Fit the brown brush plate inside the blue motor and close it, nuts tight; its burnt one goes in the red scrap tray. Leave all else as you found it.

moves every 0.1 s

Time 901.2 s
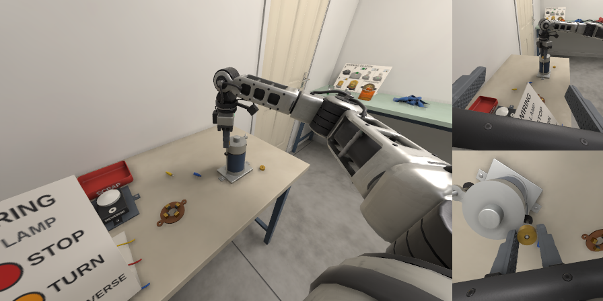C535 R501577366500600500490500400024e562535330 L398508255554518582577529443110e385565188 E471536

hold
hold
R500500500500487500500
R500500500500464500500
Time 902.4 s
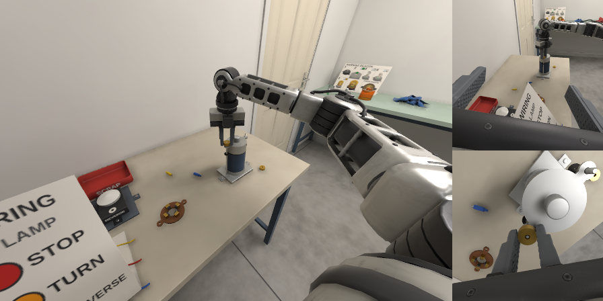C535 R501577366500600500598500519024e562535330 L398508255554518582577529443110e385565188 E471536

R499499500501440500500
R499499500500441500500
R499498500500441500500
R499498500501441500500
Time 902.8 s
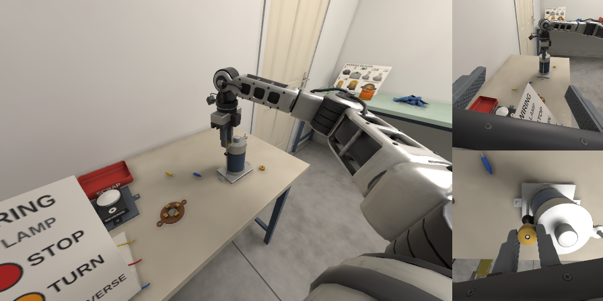C535 R501577366500600500548500588024e562534330 L398508255554518582577529443110e385565188 E471536

R499498500500441500500
R499498500500441500500
R499498500500441501500
R499498500500441501500
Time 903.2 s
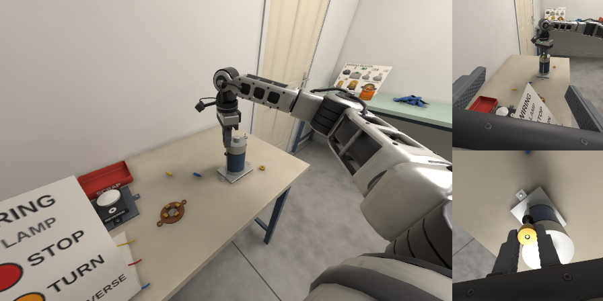C535 R501577366500600500464500593024e562534330 L398508255554518582577529443110e385565188 E471536

R499498500500441501500
R499498500500440500500
R499498499500440500500
R499497499500441501500
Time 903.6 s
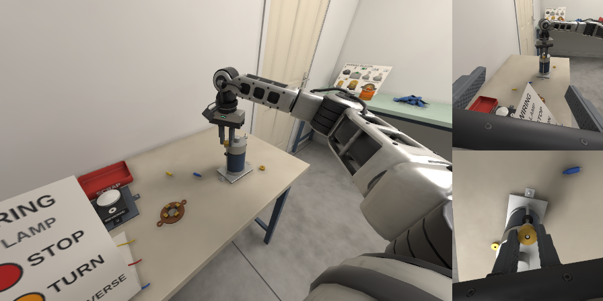C535 R501577366500600500405500532024e562534330 L398508255554518582577529443110e385565188 E471536

R499497499500441501500
R499497499500441500500
R499497499500441500500
R500498500500441500500
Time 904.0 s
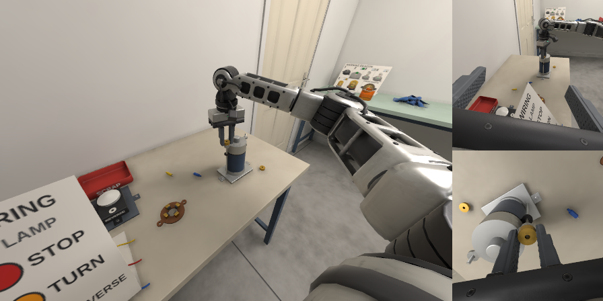C535 R501576366500600500414500449024e562534330 L398508255554518582577529443110e385565188 E471536

R500500500500454500500
R500500500500477500500
hold
hold
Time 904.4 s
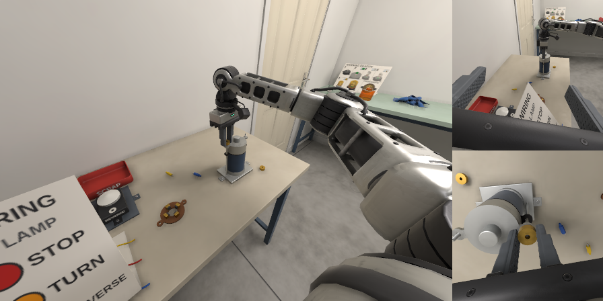C535 R501576366500600500434500425024e562534330 L398508255554518582577529443110e385565188 E471536

R500494500
R500487499e501491499
R501484492500504500500
R501486483499509500500
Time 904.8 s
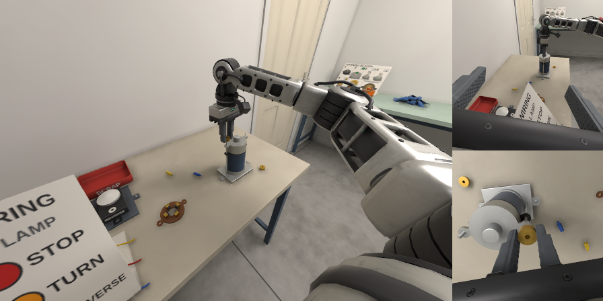C536 R500572363500600500431500427024e562532330 L398509255554518582577529443110e385566187 E471536

R501493470499517500500
R501502459500524500500
R502518460500530500500
R501533468499533500500
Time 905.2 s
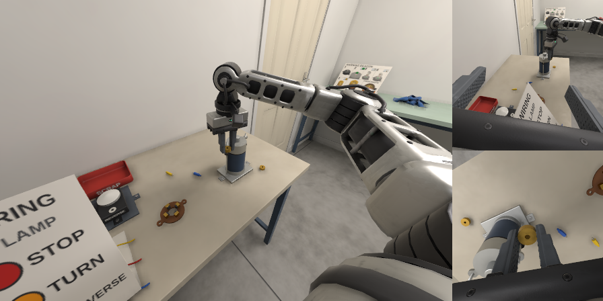C536 R501576348500600501410500457024e568533328 L398509255554518582577529443110e385566187 E471536

R501544480499532500500
R500548490499530500500
R500550495500528500500
R500550497500527500500
